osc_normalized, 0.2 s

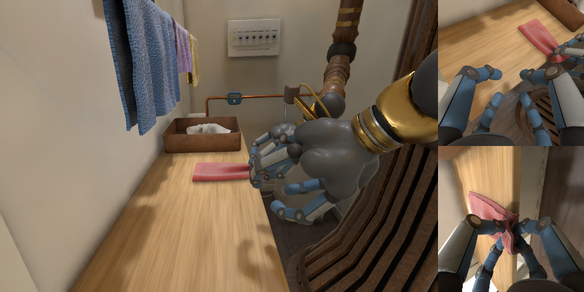R 434 -1 870, 71 -1 -70, -50 70 -51, 24, tips 0 -24 175, 18 1 173, 1 19 173, -19 0 174. L 438 265 975, 50 -50 -71, 1 -81 58, 55, tips 0 38 179, 38 0 179, 0 -38 179, -38 0 179. Base. Camera 534 632 1202, 3 -93 -36, -100 -2 -3

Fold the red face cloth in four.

[-0.005, 0.002, 0.010, 0.000, 0.000, 0.000, 0.93, 0.000, 0.014, -0.002, -0.013, -0.005, -0.005, -0.005, -0.009, -0.003, 0.015, 0.002, -0.008, 0.000, 0.000, 0.000, 0.000, 0.000, 0.000, 0.43, 0.000, 0.000, 0.000, 0.000, 0.000, 0.000, 0.000, 0.000, 0.000, 0.000, 0.000, 0.000, 0.000, 0.000, 0.000]
